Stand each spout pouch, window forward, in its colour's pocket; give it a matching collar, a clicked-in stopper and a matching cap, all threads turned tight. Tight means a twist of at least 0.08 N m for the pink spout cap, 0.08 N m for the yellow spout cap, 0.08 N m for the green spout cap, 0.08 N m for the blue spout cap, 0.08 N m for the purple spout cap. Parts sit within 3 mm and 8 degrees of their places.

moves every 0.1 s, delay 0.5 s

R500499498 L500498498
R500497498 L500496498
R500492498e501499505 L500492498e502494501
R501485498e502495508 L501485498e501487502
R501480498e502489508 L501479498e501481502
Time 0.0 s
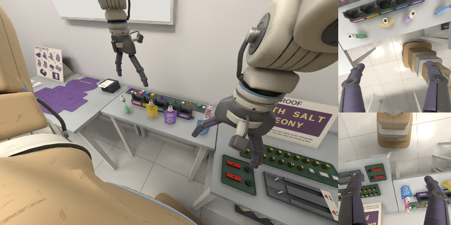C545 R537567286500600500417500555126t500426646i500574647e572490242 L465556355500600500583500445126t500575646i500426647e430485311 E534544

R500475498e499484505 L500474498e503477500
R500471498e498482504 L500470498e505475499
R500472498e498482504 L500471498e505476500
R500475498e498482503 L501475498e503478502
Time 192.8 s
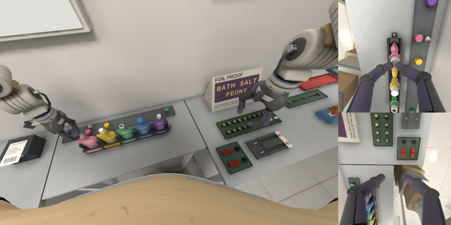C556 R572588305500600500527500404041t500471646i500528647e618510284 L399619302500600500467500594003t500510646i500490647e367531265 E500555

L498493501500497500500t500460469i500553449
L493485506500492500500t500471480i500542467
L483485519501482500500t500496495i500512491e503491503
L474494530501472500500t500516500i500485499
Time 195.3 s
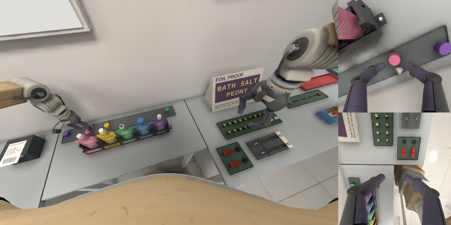C556 R573587304501600500527500404041t500471646i500528647e619509282 L381649321500600500401501511040t500529646i500472647e377546278 E500555

L501502499
hold
hold
hold
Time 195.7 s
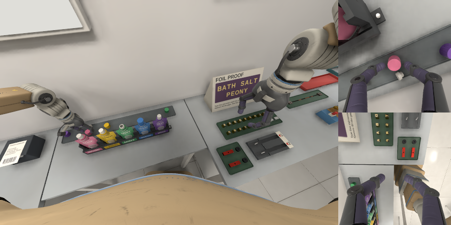C556 R573587304501600500527500404041t500471646i500528647e619509282 L381654321500600500400500510040t500529646i500472647e378548279 E500555

Lt500494500i500505500
hold
Lt500494500i500505500
Lt500494500i500505500
Lt500494500i500505500
Lt500499500i500501500
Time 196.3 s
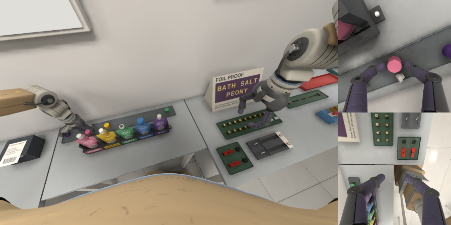C556 R573587304501600500527500404041t500471646i500528647e619509282 L381655321500600500400500510040t500529646i500472647e379550279 E500555

Lt500497498i500506498
Lt500495497i500510496
L500495498500498500500
L501487497500495500500t500493498i500509497e498491499
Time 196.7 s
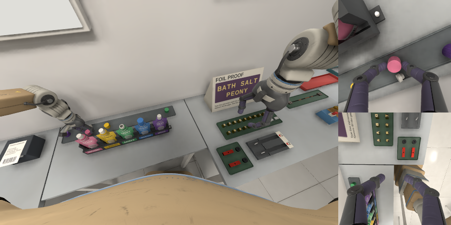C556 R573587304501600500527500404041t500471646i500528647e619509282 L381655321500600500400500510027t500521647i500477647e379550279 E500555

L502477495500486500500
L504471491500474500500i500508498
L506467488500464500500
L507464485500458500500
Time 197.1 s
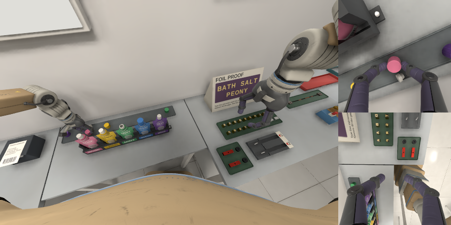C556 R573587304501600500527500404041t500471646i500528647e619509282 L381655321500600500400500510026t500521646i500478647e379550279 E500555

L509462484500454500500
L510463483499453499500
L511463483499453499500e492487488
Re499500501 L511464482499454499500e494482489
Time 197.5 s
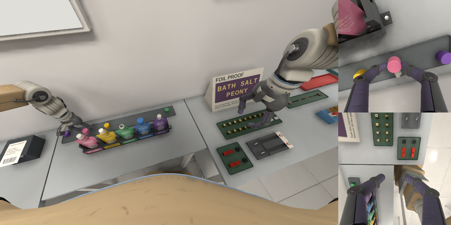C556 R573588304501600500527500404041t500471646i500528647e619509282 L382648320500600501400500490025t500520646i500479646e375545276 E500555

L513464481499453500500e495478490
L514466480499453500500e496477491
L514469479499455500500e497481491
L514471480499458500500e497482491
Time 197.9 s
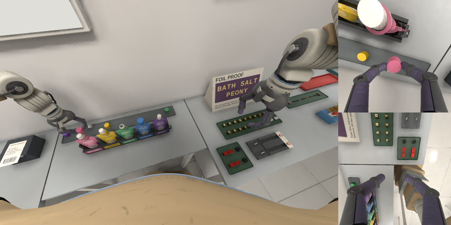C556 R573588304501600500527500404041t500471646i500528647e619510282 L386632313500600501431500428025t500520646i500478646e369539266 E500555

L512479482499466499500e500487494
L510488486499474499500
L507495491500483500500
L504498495500492500500
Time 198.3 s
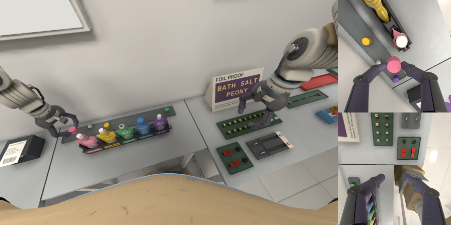C556 R573588304501600500527500404041t500471646i500528647e619510282 L390618306499600500489500401025t500520646i500478646e367531261 E500555

hold
L501498499499500500500
hold
hold
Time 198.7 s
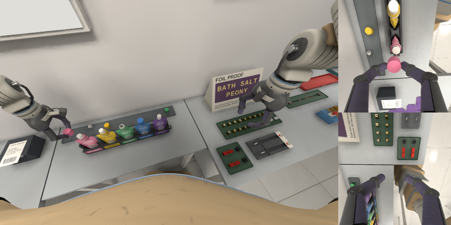C556 R573588305501600500527500404041t500471646i500528647e619510282 L394611300500600500530500405025t500520646i500478646e366528258 E500555

L507501500500497500500
L513504502500495500500
L513506503500495500500
L510507503501496500500
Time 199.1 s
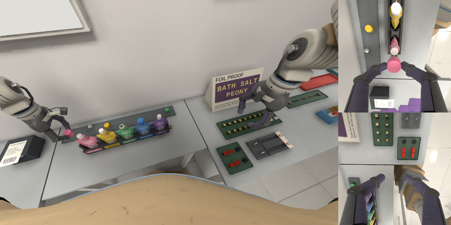C556 R573588305501600500527500404041t500471646i500528647e619510282 L395611299500600500537500407025t500520646i500478646e366528258 E500555

L505508500
L503509499
L501509498
L501509499
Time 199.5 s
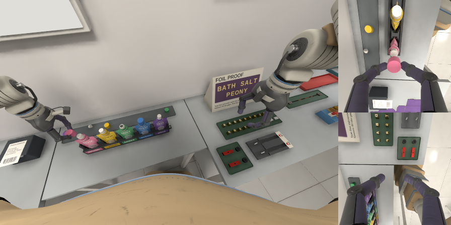C556 R573588305501600500527500404041t500471646i500528647e619510282 L398612300500600499540499408025t500520646i500478646e367527261 E500555

L500508499
L500506499
hold
hold
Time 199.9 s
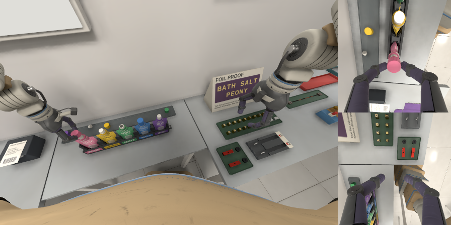C556 R573588304501600500527500404041t500471646i500528647e619509282 L400616300500600500543500410025t500520646i500478646e368529264 E500555

hold
L501499499500513500500t500492497i500514495
L501499499500528500500t500489497i500518494
L500499499500542500500
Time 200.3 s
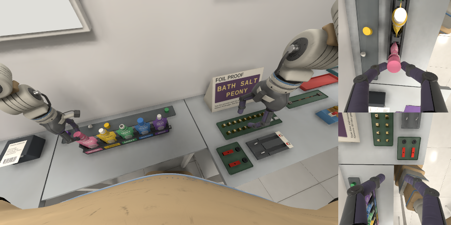C556 R573588305501600500527500404041t500471646i500528647e619510282 L400620300500600500543500410025t500520646i500478646e368530264 E500555

L500499499500551500500t500489496e500496501
L500499499500556500500
L500499499500559500500
L500499499500558500500
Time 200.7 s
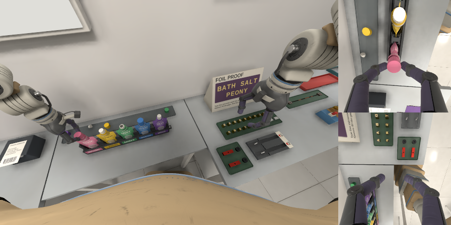C556 R573588305501600500527500404041t500471646i500528647e619510282 L400620300500600500538500407025t500520646i500479646e368530264 E500555

L500499499500558500500e502496502
L500499499500557500500
L500499499500557500500
L500499499500558500500
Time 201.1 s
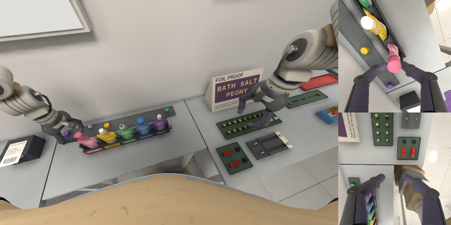C556 R573588305501600500527500404041t500471646i500528647e619510282 L400620301500600500472500404024t500520646i500479646e368530264 E500555

L500499499500558500500
L500499499501557501500e501498502
L500499499501558500500
L501499500500558500500
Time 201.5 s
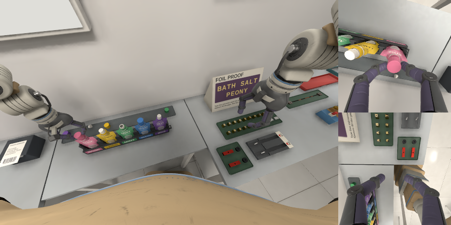C556 R573587305501600500527500404041t500471646i500528647e619509282 L400620301500600500407500464024t500520646i500479646e368528264 E500555

L501499500500557500500e503496504
L501499500500557500500
L501499499501557500500
L501499499501558500500
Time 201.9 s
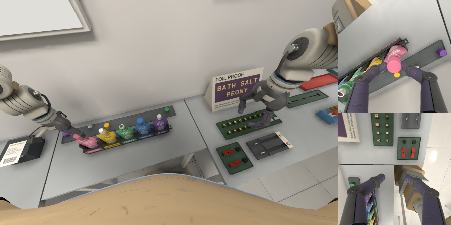C556 R573588305501600500527500404041t500471646i500528647e619509282 L400620301500600500406500533024t500519646i500479646e368528264 E500555

L500499499501558500500
L500499499500557501500
L501499499500558501500
L501499499500558500500
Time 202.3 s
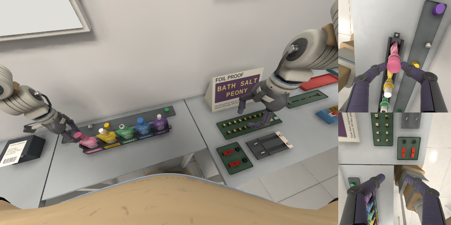C556 R573588305501600500527500404041t500471646i500528647e619509282 L400620301501600500468501595024t500519646i500479646e368527264 E500555

L501499498500557500500
L501499498500557500500
L501499498500558500500
L501499499500558499500e502496502
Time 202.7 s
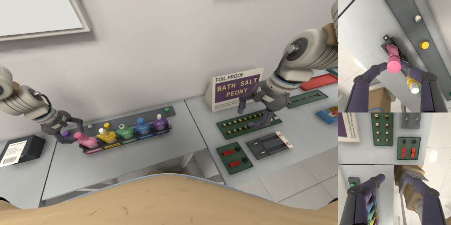C556 R573588305501600500527500404041t500471646i500528647e619509282 L400620301500600500538500593024t500520646i500479646e368527264 E500555

L501499499500555499500
L500499499501551500500
L500499498501542500500
L500499498500525500500
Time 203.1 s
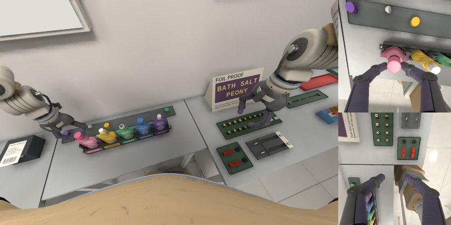C556 R573588305501600500527500404041t500471646i500528647e619509282 L400621301500600500593500537024t500520646i500479646e369528265 E500555

L501499499500510500500
hold
hold
hold
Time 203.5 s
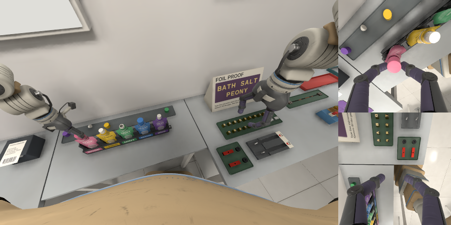C556 R573587305501600500527500404041t500471646i500528647e619509282 L400620301500600500592500460024t500520646i500479646e369526265 E500555

hold
L500499499
hold
hold
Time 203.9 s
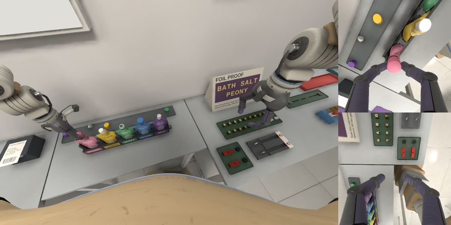C556 R573587305501600500527500404041t500471646i500528647e619509282 L400620301500600500581500441024t500520646i500479646e369526265 E500555

hold
L500499498500499500500t500495498i500509497
L500499498500496500500t500499500i500501500
L500499499500486500500t500502500i500498500
L500499500500473500500t500504500i500496500
L500499499500459500500t500507500i500494500
L500499499500449500500
L501499499500445500500i500497500
L501499499500445500500
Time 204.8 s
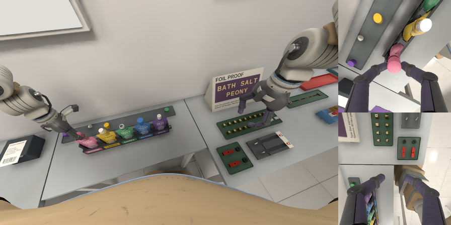C556 R573587305501600500527500404041t500471646i500528647e619509282 L400620300500600500582500443025t500520646i500479646e369527264 E500555

L500498499500445501500
L500498499500444501500
L500499499500444500500
L501499499500443500500e501500502
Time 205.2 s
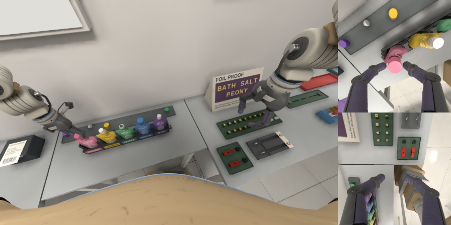C556 R573587305501600500527500404041t500471646i500528647e619509282 L400620301501600500600499492036t500527646i500474647e368528264 E500555

L500499498500444500500
L501498499500444500500
L501498499500444500500
L501498499500444500500e501499502
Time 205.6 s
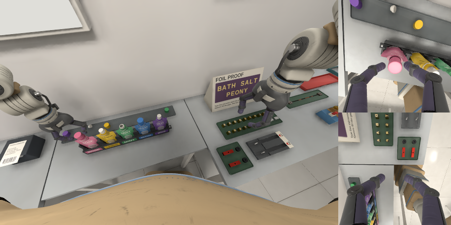C556 R573587305501600500527500404041t500471646i500528647e619509282 L400620301500600500570500571039t500528646i500473647e368530264 E500555

L500499498500445500500
L501499499500445500500e502497503
L501499499500445500500
L501498499500444500500
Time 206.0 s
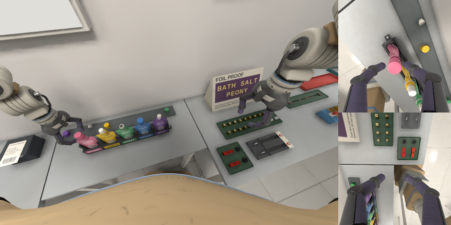C556 R573587304501600500527500404041t500471646i500528647e619509282 L400621301500600500508500600039t500528646i500473647e368530263 E500555

L500498499500444500500
L500498499500445500500e501498502
L501499499500451500500
L501498499500459500500
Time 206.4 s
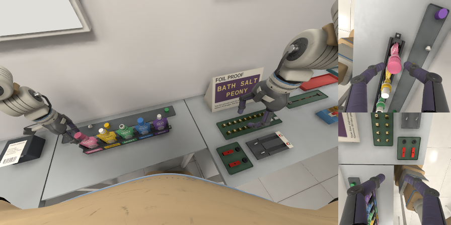C556 R573588305501600500527500404041t500471646i500528647e619509282 L400621301500600500435500576039t500528646i500473647e368530264 E500555

L501499499500476500500
L500499498500490500500
hold
L501498499
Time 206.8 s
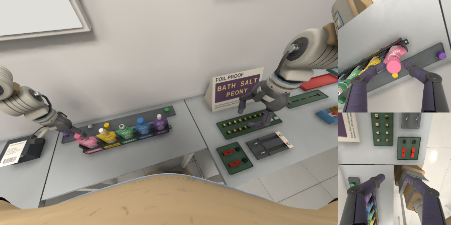C556 R573587305501600500527500404041t500471646i500528647e619509282 L400621301500600500400500508039t500528646i500473647e368531263 E500555

Lt500495500i500505500
hold
Lt500495500
L501498499500502500500t500495500i500505500
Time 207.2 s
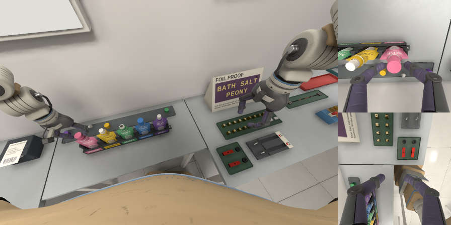C556 R573588304501600500527500404041t500471646i500528647e619510282 L400621301500600500405500470039t500528646i500473647e368531264 E500555

L501498499500504500500t500495500i500505500
L501499499500513500500t500498500i500501500
L501499499500525500500t500496498i500506498
L501499499500539500500t500492497i500512496
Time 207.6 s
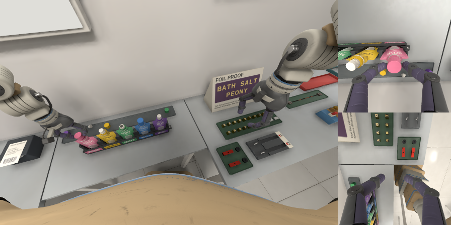C556 R573588305501600500527500404041t500471646i500528647e619510282 L400621301500600500405500470031t500524646i500476646e368531264 E500555

L500499499500550500500t500489496i500517494
L500498499500555500500e501497502
L500498498500556500500t500489496i500517494
L501498499501557500500
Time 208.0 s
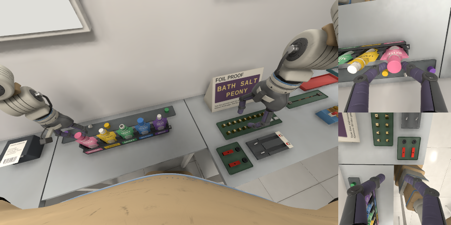C556 R573588305501600500527500404041t500471646i500528647e619510282 L400621301500600500402500482027t500521647i500478647e368531264 E500555

L501499499501557500500
L501499499500556501500e501496503
L501499499500556501500
L501498499500557500500
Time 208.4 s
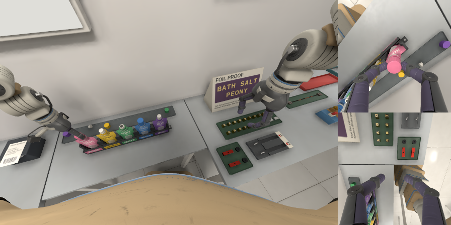C556 R573588305501600500527500404041t500471646i500528647e619510282 L400621301500600500413501549024t500520646i500479646e368531264 E500555

L501498499500556500500
L500499498500555500500e500496501
L501499498500557500500
L501498499500557500500
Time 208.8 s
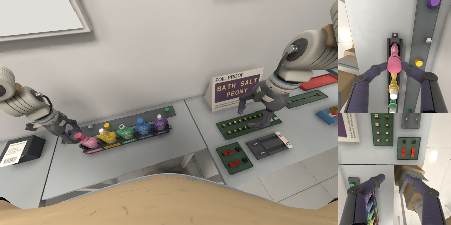C556 R573588305501600500527500404041t500471646i500528647e619510282 L400621301500600500483500599024t500520646i500479646e368530264 E500555

L501498499501556500500
L500498499501556500500e501496500
L500499499500556500500
L501498499500556500500
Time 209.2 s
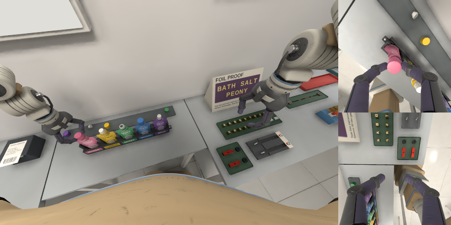C556 R573588305501600500527500404041t500471646i500528647e619510282 L400622301500600500550500586024t500520646i500479646e368530264 E500555

L501498499500555500500
L501499499500549500500
L500499499500542500500
L501498499500525500500
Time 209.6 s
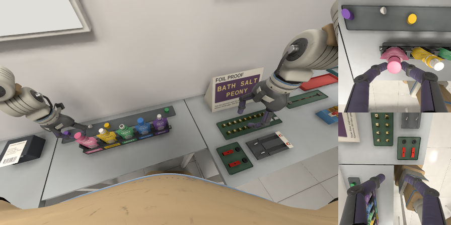C556 R573587304501600500527500404041t500471646i500528647e619509282 L400621301500600500597500526024t500520646i500479646e368528264 E500555

hold
hold
hold
L500498498500499500500t500495499i500508498
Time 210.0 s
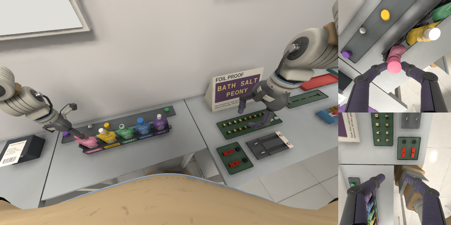C556 R573587305501600500527500404041t500471646i500528647e619509282 L400621301500600500589500455024t500520646i500479646e369528265 E500555

L500498498500496500500t500499500i500501500
L500498499500486500500t500502500i500498500e502497503
L501499499500473500500t500504500i500496500
L501499499500459500500t500506500i500494500
L501499499500449500500t500506500
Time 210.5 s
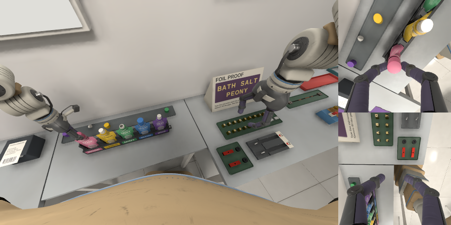C556 R573587304501600500527500404041t500471646i500528647e619509282 L400621301500600500581500442024t500520646i500479646e369528265 E500555

L500498499500444500500t500504500i500497500
L500498499500444501500e502499503
L500498499500444501500
L501498499500444500500
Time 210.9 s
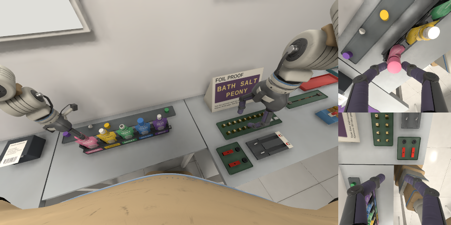C556 R573588305501600500527500404041t500471646i500528647e619510282 L400622301500600500596500473032t500524646i500476647e369528265 E500555

L501499499501443500500
L501499498500444500500e501500502
L500498499500444500500
L500498499500444500500
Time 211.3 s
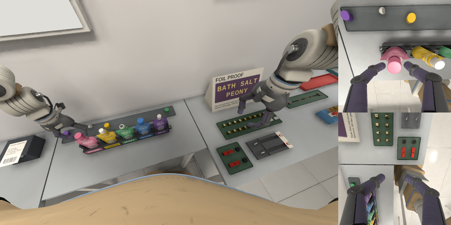C556 R573587304501600500527500404041t500471646i500528647e619509282 L400621301500600500588500548039t500528646i500473647e369528265 E500555

L501499499500443500500
L501499499500444500500
L500499499500444501500e501499503
L500498499500444500500
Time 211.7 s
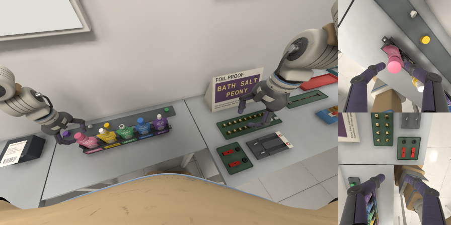C556 R573588305501600500527500404041t500471646i500528647e619510282 L400621300500600500536500593039t500528646i500473647e368529264 E500555

L501498499500445500500
L501499498500445500500
L501499499500444500500e501499502
L501498499500445500500
